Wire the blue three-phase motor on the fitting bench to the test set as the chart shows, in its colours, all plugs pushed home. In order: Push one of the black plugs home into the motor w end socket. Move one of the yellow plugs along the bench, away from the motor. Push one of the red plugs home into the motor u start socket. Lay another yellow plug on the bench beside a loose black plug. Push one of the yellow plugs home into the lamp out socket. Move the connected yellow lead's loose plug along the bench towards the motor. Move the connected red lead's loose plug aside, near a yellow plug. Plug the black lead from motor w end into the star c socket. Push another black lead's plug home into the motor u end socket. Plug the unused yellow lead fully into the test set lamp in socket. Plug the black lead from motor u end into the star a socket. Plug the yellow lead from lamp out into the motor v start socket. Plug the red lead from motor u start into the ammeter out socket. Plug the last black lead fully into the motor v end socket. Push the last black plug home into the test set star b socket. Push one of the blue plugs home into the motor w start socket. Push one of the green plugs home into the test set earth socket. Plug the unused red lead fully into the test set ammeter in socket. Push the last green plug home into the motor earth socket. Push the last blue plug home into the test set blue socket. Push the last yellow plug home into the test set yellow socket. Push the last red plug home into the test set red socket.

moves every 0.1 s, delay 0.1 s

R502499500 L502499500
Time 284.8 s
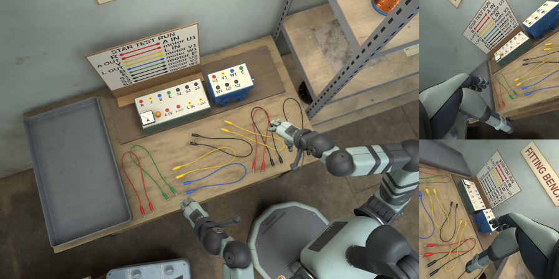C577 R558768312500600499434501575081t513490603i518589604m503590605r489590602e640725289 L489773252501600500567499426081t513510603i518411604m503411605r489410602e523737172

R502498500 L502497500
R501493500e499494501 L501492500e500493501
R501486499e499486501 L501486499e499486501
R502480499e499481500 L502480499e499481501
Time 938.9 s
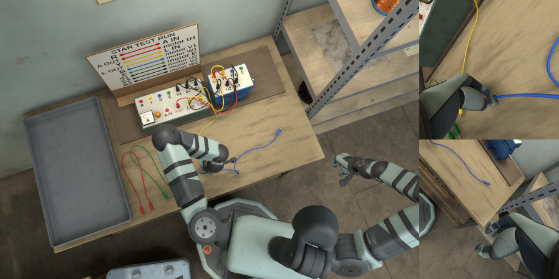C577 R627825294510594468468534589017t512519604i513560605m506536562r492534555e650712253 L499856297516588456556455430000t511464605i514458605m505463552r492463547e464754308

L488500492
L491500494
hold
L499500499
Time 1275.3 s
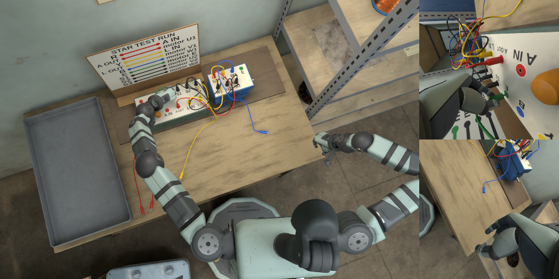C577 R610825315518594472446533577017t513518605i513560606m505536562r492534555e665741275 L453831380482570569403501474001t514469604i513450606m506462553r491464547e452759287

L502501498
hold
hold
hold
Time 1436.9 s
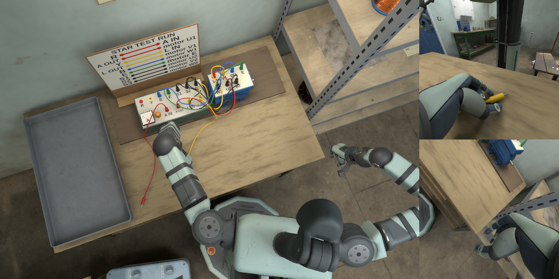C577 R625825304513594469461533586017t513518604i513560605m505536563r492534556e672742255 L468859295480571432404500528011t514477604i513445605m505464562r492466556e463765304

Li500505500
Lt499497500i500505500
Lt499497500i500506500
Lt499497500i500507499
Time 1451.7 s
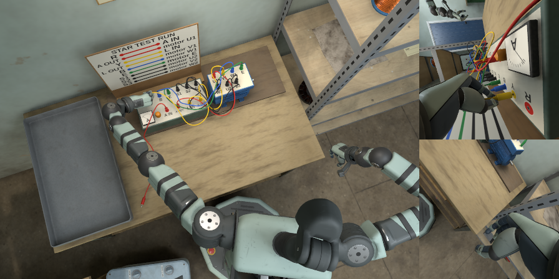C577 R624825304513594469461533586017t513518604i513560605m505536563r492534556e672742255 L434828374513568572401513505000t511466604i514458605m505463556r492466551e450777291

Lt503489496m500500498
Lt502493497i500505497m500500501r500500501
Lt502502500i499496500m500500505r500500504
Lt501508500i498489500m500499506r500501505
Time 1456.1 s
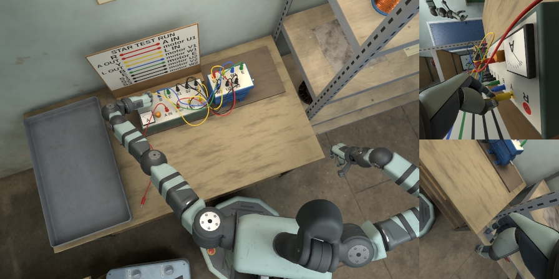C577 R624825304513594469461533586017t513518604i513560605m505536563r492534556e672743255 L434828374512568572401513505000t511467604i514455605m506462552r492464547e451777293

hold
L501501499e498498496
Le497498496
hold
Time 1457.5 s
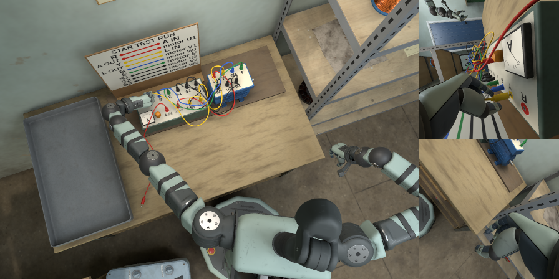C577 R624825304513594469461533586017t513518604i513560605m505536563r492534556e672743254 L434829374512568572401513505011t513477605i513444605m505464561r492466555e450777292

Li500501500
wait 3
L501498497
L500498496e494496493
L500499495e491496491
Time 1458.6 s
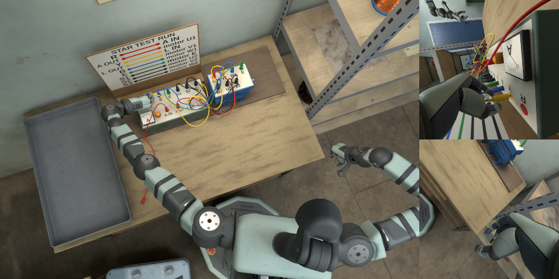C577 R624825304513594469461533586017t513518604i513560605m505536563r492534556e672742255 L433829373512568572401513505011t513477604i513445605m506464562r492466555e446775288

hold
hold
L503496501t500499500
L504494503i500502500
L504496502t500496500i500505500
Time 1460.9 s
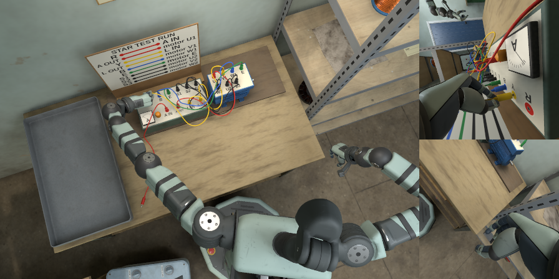C577 R624825304513594469461533586017t513518604i513560605m505536563r492534556e672743255 L434828374512568572401513505000t512469605i514457605m506463555r492466550e447775290

Le515508510
L501501498t501492497i501508497m500499500
Lt502491497i502509497m500499499r500499499e500499499
Lt502489496i502511496
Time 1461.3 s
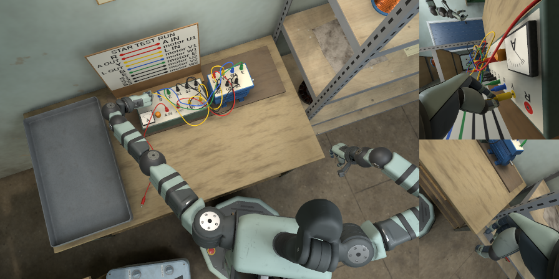C577 R624825304513594469461533586017t513518604i513560605m505536563r492534556e672742255 L434828374512568572401513505000t512469604i514457605m506463555r492465549e451777292

Lt502489496i502512495m500500498r499499498
L501501498t502487495i502514494
Lt503486495i503515494m500500499
Li502514494
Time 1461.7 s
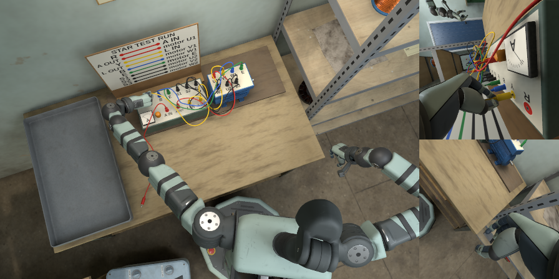C577 R624825304513594469461533586017t513518604i513560605m505536563r492534556e672743255 L434828374513568572401513505000t511467604i514457605m506463553r491464547e450776292

Lt503492497i501507496m500500502r500501502
Lt502502500i499496500m500501506r501502505
Lt501509501i497488500r501501506
Lt501510501i497487500m500500506
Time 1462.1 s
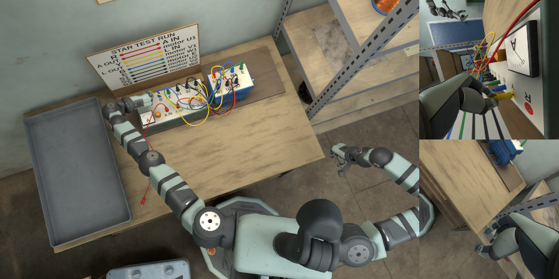C577 R625825304513594469461533586017t513518604i513560605m505536563r492534556e672743255 L434828374512568572401513505000t511467604i515457605m506463555r491465549e450776292

Lt502510501i498488500m500500505r500500504
Lt501505500i499495500m500500503
Lt500501500i500499500
L501498499500499501500t500499500
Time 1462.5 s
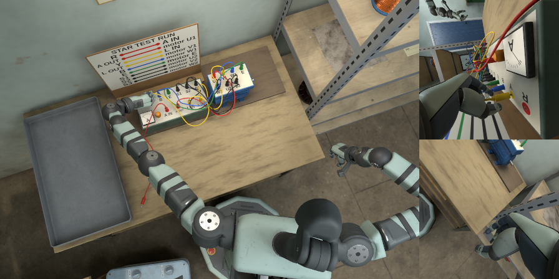C577 R624825304513594469461533586017t513518604i513560605m505536563r492534556e672743255 L434829374512568572401513505012t513478605i512443605m506464562r492466555e450777292

L500498500500496503500i500501500
L501497498499493503500
L503497495499492503500
L504497496499490504500e482479483
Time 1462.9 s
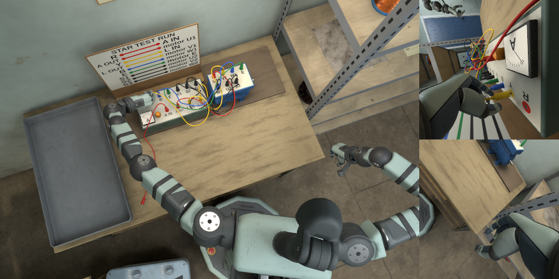C577 R624825304513594469461533586017t513518604i513560605m505536563r492534556e672743254 L434829374506569572400510499011t513477605i513444605m506464562r492466555e442771286

L503498498499489505500
L503498498499488505500
L503499498498489505500
L502498497499493503500
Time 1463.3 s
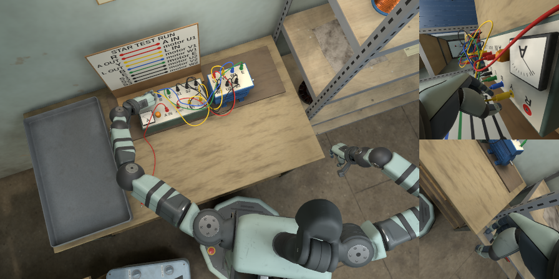C577 R624825304513594469461533586017t513518604i513560605m505536563r492534556e672742255 L434829374490570570402503483011t513477605i513445605m506464562r492466555e436762278

hold
L500499499
L501499500500500500500
hold
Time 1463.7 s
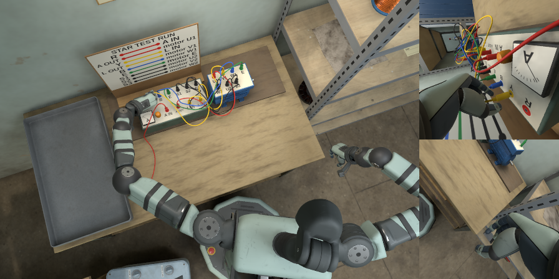C577 R624825304513594469461533586017t513518604i513560605m505536563r492534556e672742255 L434828373483571569403500476011t513477605i513445605m506464562r492466555e434760276

hold
hold
hold
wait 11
L502499500t500499500
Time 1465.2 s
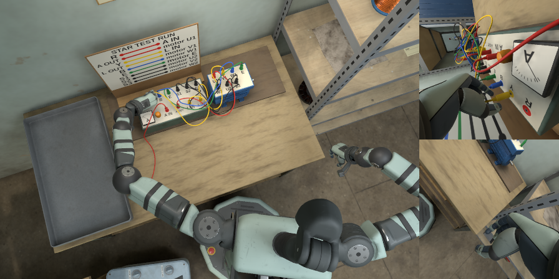C577 R624825304513594469461533586017t513518604i513560605m505536563r492534556e672742255 L434829373483571569403500476011t513477605i513445605m506464562r492466555e434760276

L502498502t500498500i500501500
Lt500495500i500504500
Lt500495500
Lt500495500i501504500
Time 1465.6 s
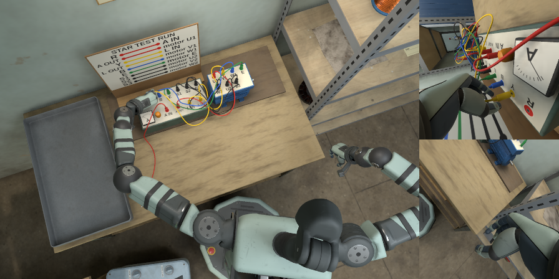C577 R624825304513594469461533586017t513518604i513560605m505536563r492534556e672742255 L434828374483571569403500476007t513474605i513446605m506464562r492466555e435760277

Lt500495500i501504500
Lt500495500i501504500
Lt500494499i500504500
Lt500500499i500504500
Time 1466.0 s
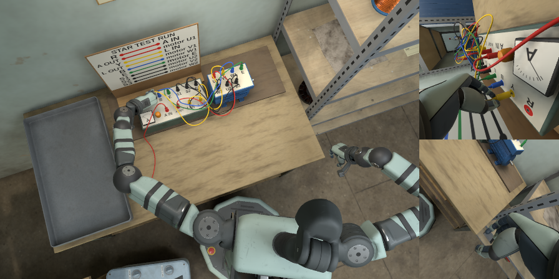C577 R624825304513594469461533586017t513518604i513560605m505536563r492534556e672742255 L434828374483571569403500476000t513469605i514451605m506464562r492466555e435760277

Li500504500
Lt501493498i501504498
Lt501487496i501509496m500500498r500500498
Lt501483494i502512494m500500497
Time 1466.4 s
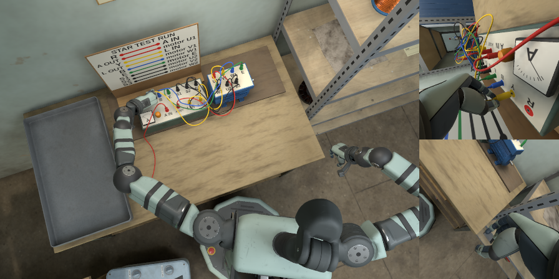C577 R624825304513594469461533586017t513518604i513560605m505536563r492534556e672742255 L435828374483571569403500476000t513469604i514453605m506464562r492466555e435760277

Lt501489497i501508497r500500498
Lt501493498i501505498m500500497r500500498
Lr500500498
Lm500500497r500500498
Lr500500498
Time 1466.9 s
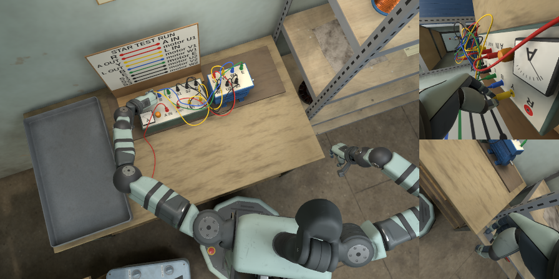C577 R624825304513594469461533586017t513518604i513560605m505536563r492534556e672742255 L434828374483571569403500476000t512467604i514453605m506463558r492466552e435760277

hold
Lm500499498r500499498
hold
L500500498
L499501498
L498503498
L499506499t501492498i501507498r500500499
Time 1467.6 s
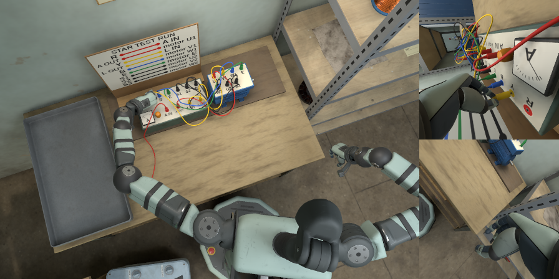C577 R624825304513594469461533586017t513518604i513560605m505536563r492534556e672742255 L434828374483571569403500476000t512467604i514453605m506462555r492465549e435760277

L499509499t502490497i502509497m500500499
L498511498t503489497i502510497r500499498
L497511497t503488496i502511496m500500499
L497512497t503487495i502513495m500500499
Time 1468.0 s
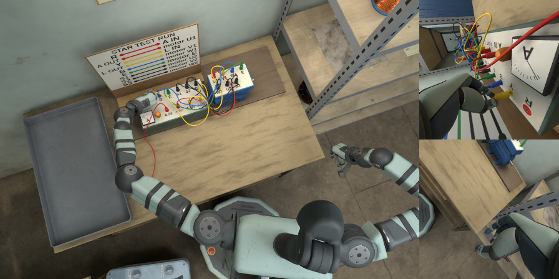C577 R625825303513594470461533586017t513518604i513560605m505536563r492534556e672742255 L434829374483569570403500477000t510466604i514452605m506462554r492464548e435762278

L496512497t504486495i503514495
L496512496
L496512496t504487495
hold
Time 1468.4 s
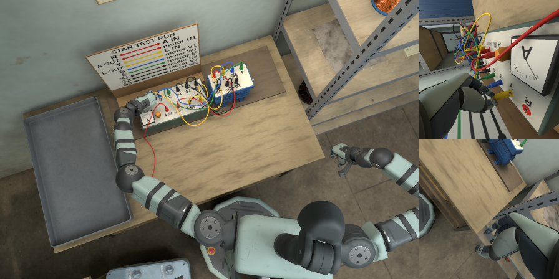C577 R625825303513594470461533586017t513518604i513560605m505536563r492534556e672742255 L434829374484569570403501477000t510465604i514451606m506462553r492464547e435762278

hold
hold
hold
L495512495
L494512495
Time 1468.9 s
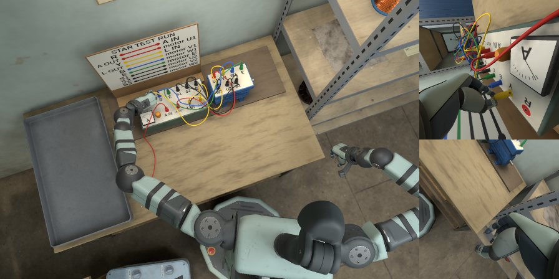C577 R625825303513594469461533586017t513518604i513560605m505536563r492534556e672742255 L434829374484569570403501477000t510465604i515451606m506462553r492464547e435762278

L493511495
L493510496
hold
L495507495
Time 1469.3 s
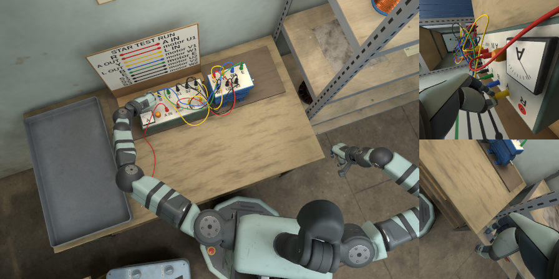C577 R625825304513594469461533586017t513518604i513560605m505536563r492534556e672742255 L433830374484570570403501477000t511465604i515451606m506462553r492464547e435762278

L496507496
L497508497
hold
hold
hold
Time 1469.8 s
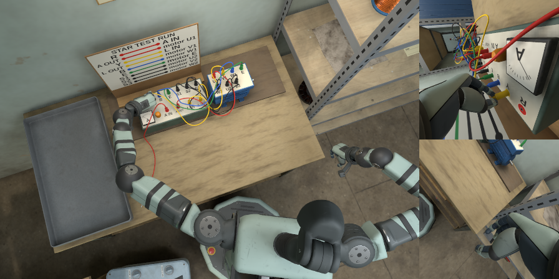C577 R625825304513594469461533586017t513518604i513560605m505536563r492534556e672742255 L433830374484570570403501477000t511465604i515451606m506462553r492464547e435762278

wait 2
L498502498
L500497498i501516494
L501497498t502493497i500511496m500501502r500501501
Lt501504499i499500498m500501506r500501504
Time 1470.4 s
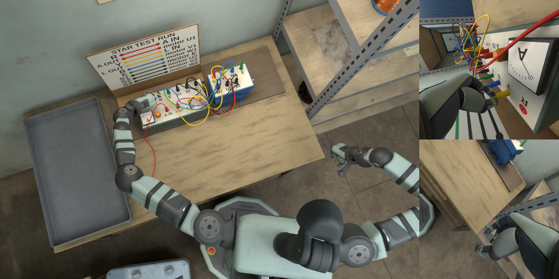C577 R625825304513594469461533586017t513518604i513560605m505536563r492534556e672742255 L433830374484570569403500476000t512466604i516452606m506462553r492464547e435761277

Lt500511500i498493499r500503506
L500498498t500511500i498491500m499500506r500502506
Lt500509501i498492501r500501505
Lt500504501i499496501m499500504
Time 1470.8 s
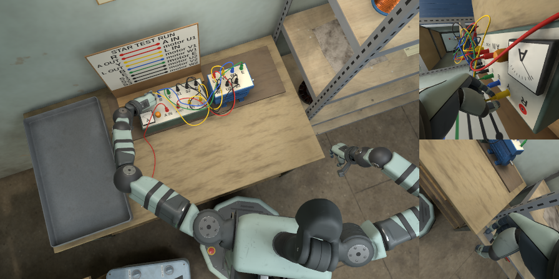C577 R624825304513594469461533586017t513518604i513560605m505536563r492534556e672742255 L433830373483571569403500476007t512474604i514447605m506463559r492467553e435761277

L501499500i500499500m500500504
L501499499t500501500m500499504
L502498495t501503500i500497500
L503497490t500503500
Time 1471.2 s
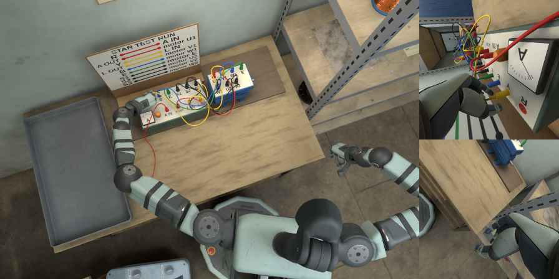C577 R624825304513594469461533586017t513518604i513560605m505536563r492534556e672742255 L433830373483571569403500476013t512478605i513443605m505464564r492466556e435761277

L504495485
L504493482m500500499
L504485481m500500498
L505479481
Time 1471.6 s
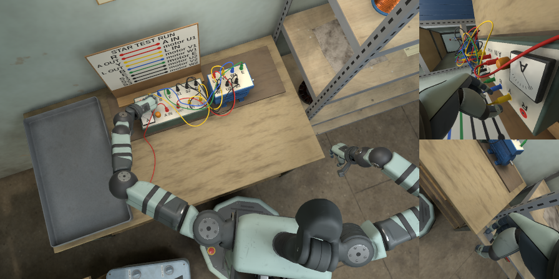C577 R624825304513594469461533586017t513518604i513560605m505536563r492534556e672742255 L434828368483571569403500476017t512481605i513440606m505463565r492466556e432758271

L504485488m500501498
hold
hold
hold
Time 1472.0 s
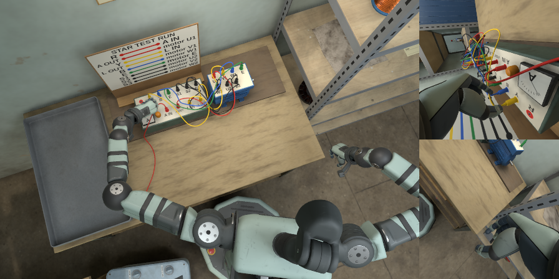C577 R624825304513594469461533586017t513518604i513560605m505536563r492534556e672742255 L436823363483571569403500476017t512481605i513440606m505463563r492466556e429757264

hold
hold
L500498498
hold
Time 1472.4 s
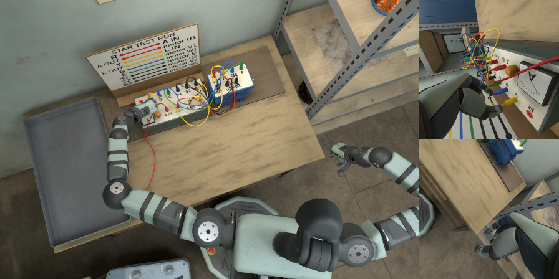C577 R624825304513594469461533586017t513518604i513560605m505536563r492534556e672742255 L436823363483571569403500476017t512481605i513440606m505464562r492466556e429757264

hold
hold
L500489494500500501500
L499479488499500501500
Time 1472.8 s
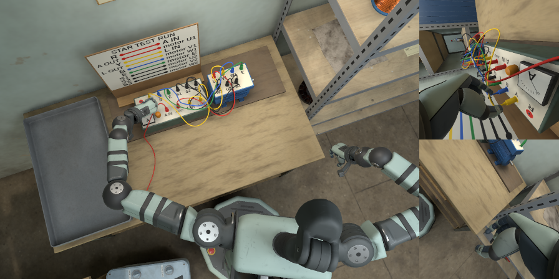C577 R624825304513594469461533586017t513518604i513560605m505536563r492534556e672742255 L435822363483571569403500476017t512481605i513440606m505464562r492466556e429757264

L498478478493502499500
L498483470488504497500
L499490476489503497500
L500496487493502499500
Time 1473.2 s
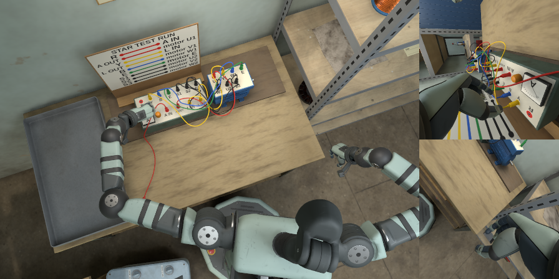C577 R624825304513594469461533586017t513518604i513560605m505536563r492534556e672742255 L435815353487578561402500480017t512481605i513440606m505464562r492466556e427756257

L500499492496501499500
L500499492497501499500
L500498491496501499500
L500498491496501499500
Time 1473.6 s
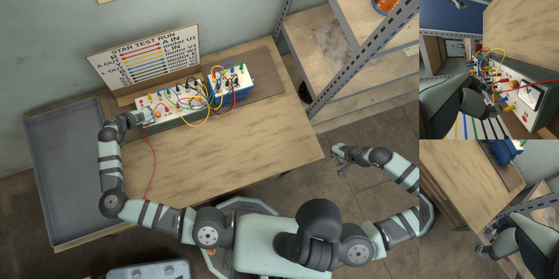C577 R624825304513594469461533586017t513518604i513560605m505536563r492534556e672742255 L435814350489582556402500482017t512481605i513440606m505464562r492466556e427756257

L500498491497501500500
L500499492497501500500
L500499492496501499500
L499498490496501499500e500497502
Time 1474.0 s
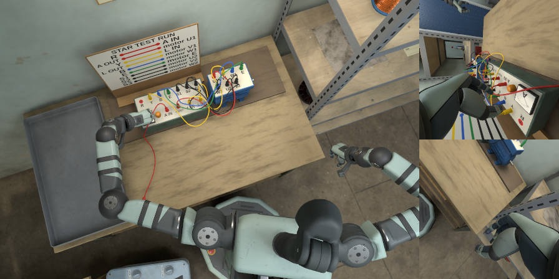C577 R624825304513594469461533586017t513518604i513560605m505536563r492534556e672742255 L434814346491585552401500483017t512481605i513440606m505464562r492466556e427755257

L499499486495502499500e500493500
L498499482493502499500e500487499
L497500478491502498500e500483500
L496501475489502498500
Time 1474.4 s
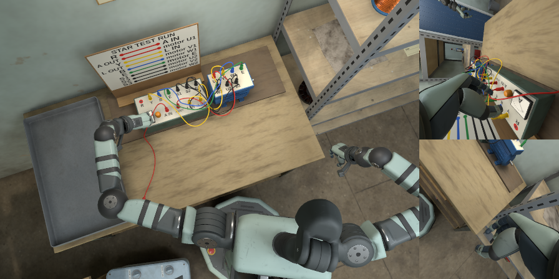C577 R624825304513594469461533586017t513518604i513560605m505536563r492534556e672742255 L434815341494589545401501486017t512481605i513440606m505464562r492466556e427754257

L497503471487503498500
L498506465485505497500
L498507463484505496500
L498509463483505496500
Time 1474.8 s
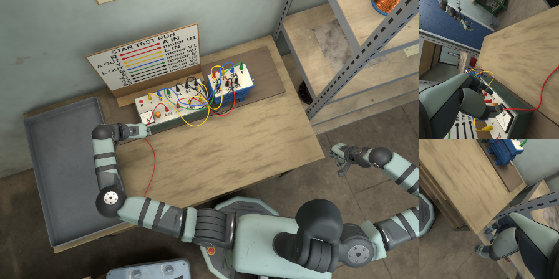C577 R624825304513594469461533586017t513518604i513560605m505536563r492534556e672742255 L433817328500597526400503491017t512481605i513440606m505464562r492466556e427746258

L499510464483505498500
L499511465483506500500e510479516
L499513465483506502500e511480517
L500514465483506503500e511487519
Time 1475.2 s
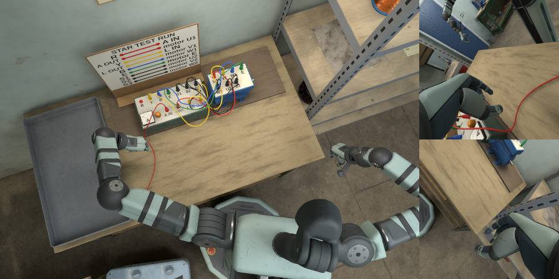C577 R624825304513594469461533586017t513518604i513560605m505536563r492534556e672742255 L431822311503600500400503498017t512481605i513440606m505464562r492466556e431738263

L500515465483506503500e512491521
L499517466483507503500e513494524
L499518467483507503500e513501526
L499519467484506503500e513506526
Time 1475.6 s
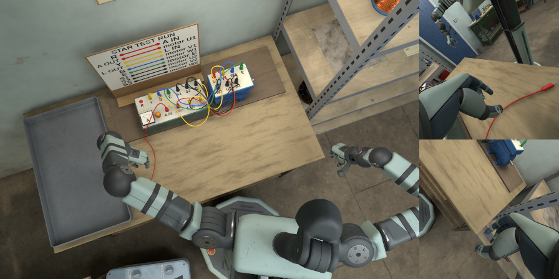C577 R624825304513594469461533586017t513518604i513560605m505536563r492534556e672742255 L431829296497597474400499508017t512481605i513440606m505464562r492466556e436734272

L499521468484506503500e513511526
L500523469484506503500e513518527
L500526472484506503500e513527527
L500528474484506503500
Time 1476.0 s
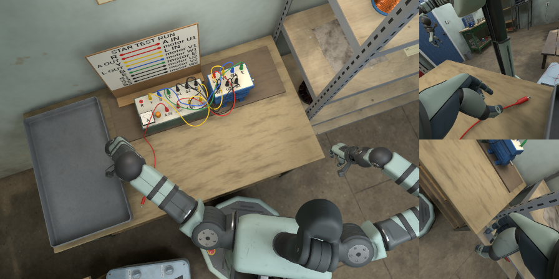C577 R624825304513594469461533586017t513518604i513560605m505536563r492534556e672742255 L430839281490587451402498517017t512481605i513440606m505464562r492466556e441738283

L500528478485506503500
L500528484487505502500
L501525489490504502500
L501518494493503501500
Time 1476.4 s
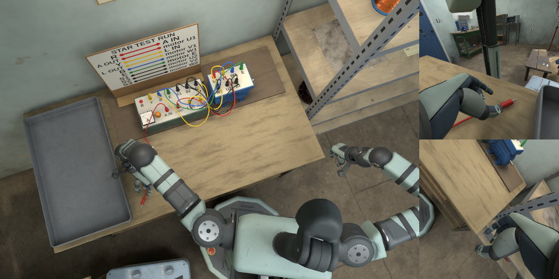C577 R624825304513594469461533586017t513518604i513560605m505536563r492534556e672742255 L429851273482574435403500526017t512481605i513440606m505464562r492466556e447755293

L501510497
hold
hold
hold
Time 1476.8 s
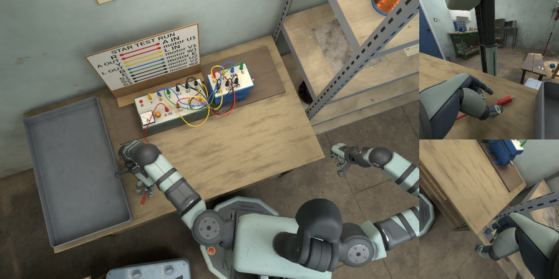C577 R624825304513594469461533586017t513518604i513560605m505536563r492534556e672742255 L429854272481571432404500528017t512481605i513440606m505464562r492466556e449762294

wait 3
L500499500
hold
L500500500
L500500499
